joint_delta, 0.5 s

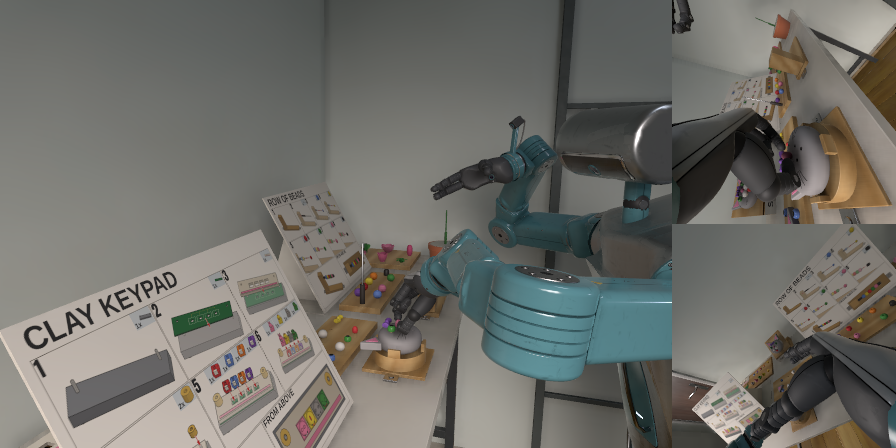R joints 96 52 -16 144 79 -86 149, 478 -127 313, 30 95 -12, 86 -32 -39, 96, tips 15 -12 123, 21 106 124, 4 106 125. L joints 125 46 -96 128 54 -49 18, 579 68 68, 54 3 -84, -29 95 -15, 8, tips 17 -30 106, 18 -62 108, 7 -44 67. Torso joints 62. Camera 451 915 408, 27 -95 -18, -96 -27 0

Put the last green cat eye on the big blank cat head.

L507500503499512498496501t500500500i500499500m499500507
